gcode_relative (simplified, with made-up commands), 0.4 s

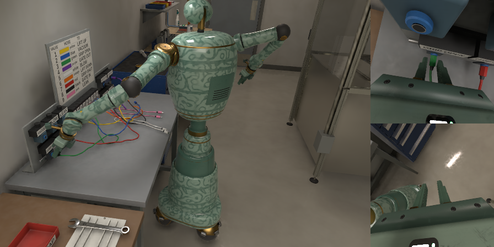R 105 -483 153, 49 0 -87, 1 -100 0, 26. L 53 825 60, 36 37 -86, 70 -71 -1, 25. Base. Camera -1145 1042 827, 68 -56 -47, -61 -79 5

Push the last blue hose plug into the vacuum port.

T2 G91 G1 X-3.3 Y-4.0 Z5.9
